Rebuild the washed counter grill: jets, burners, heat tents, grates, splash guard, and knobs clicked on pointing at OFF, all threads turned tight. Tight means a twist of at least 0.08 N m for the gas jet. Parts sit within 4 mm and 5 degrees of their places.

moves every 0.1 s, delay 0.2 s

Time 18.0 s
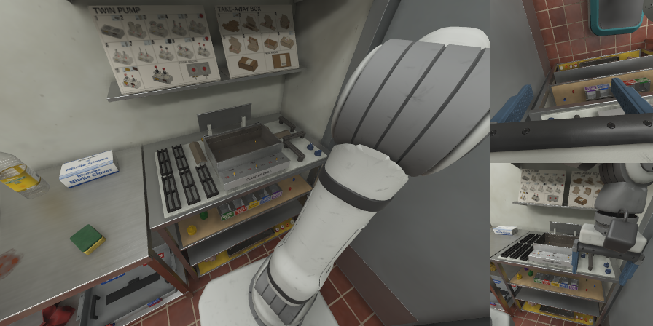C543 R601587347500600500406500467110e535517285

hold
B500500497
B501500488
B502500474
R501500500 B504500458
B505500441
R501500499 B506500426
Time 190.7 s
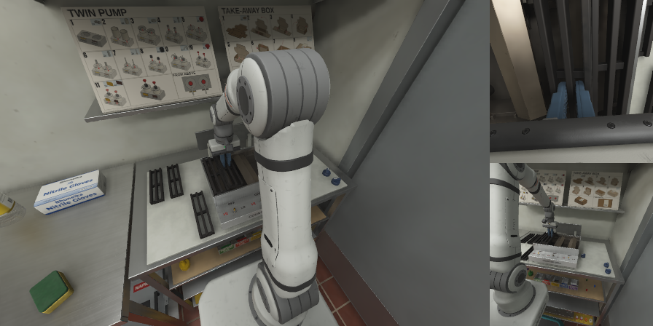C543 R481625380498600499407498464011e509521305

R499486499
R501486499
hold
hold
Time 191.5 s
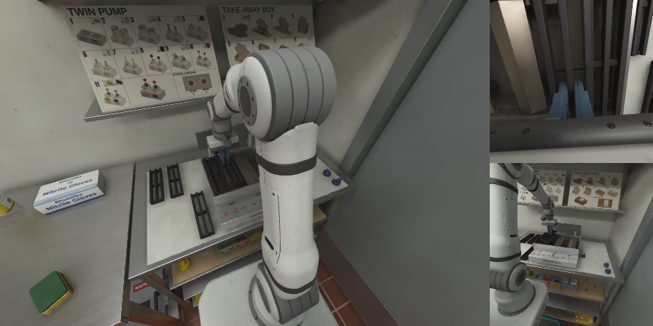C543 R481621379500600500407500464009e510520302

R506503502
R510509503
R509515503
R503516501
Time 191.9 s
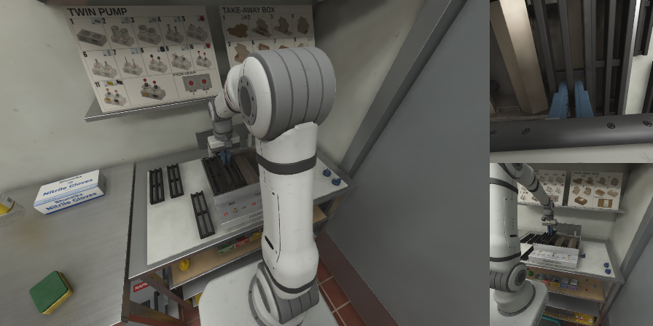C543 R483623380500600500407500463009e511520303

R498511498
R495504497
R494500496
R494500497
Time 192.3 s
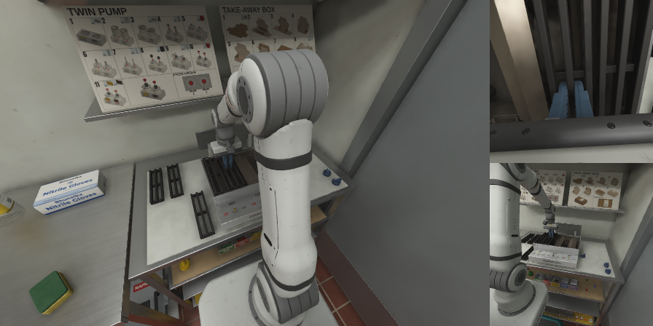C543 R483628379500600500407500464009e510521305

R496499498
R498498499
hold
hold
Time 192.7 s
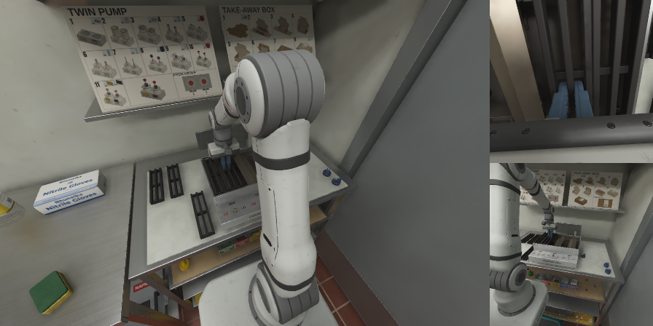C543 R481629379500600500407500463009e509521306

R500500499500500500510
R500500499500500500504
R500494499
R500485499
R498476499
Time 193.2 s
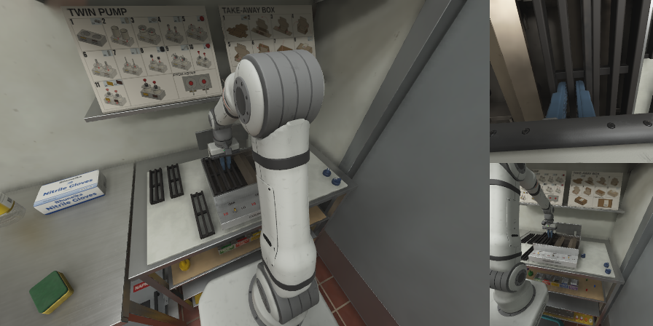C543 R481628379500600500407500463013e509521305

R496474499
R487479500501500500500
R475487500501500501500
R460496501502500501500
